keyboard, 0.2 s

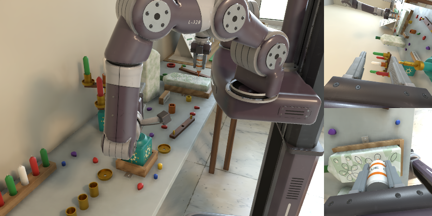R 202 533 1404, 0 100 1, 94 1 -33, 35. L -55 367 722, 13 0 99, 0 100 0, 55. Base. Camera 659, 1 49 87, 100 -2 0

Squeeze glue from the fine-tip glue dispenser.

R> d25 r4 s13 x8 L> s1
